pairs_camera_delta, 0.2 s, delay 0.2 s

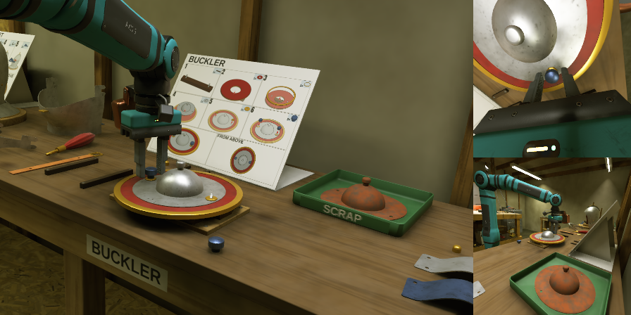R -174 24 896, -7 96 28, -76 13 -64, 35. Camera 342, 7 -96 -28

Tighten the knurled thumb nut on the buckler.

position x=+0 y=+0 z=+0 rotation rx=+4.7 ry=-58.9 rz=-17.2
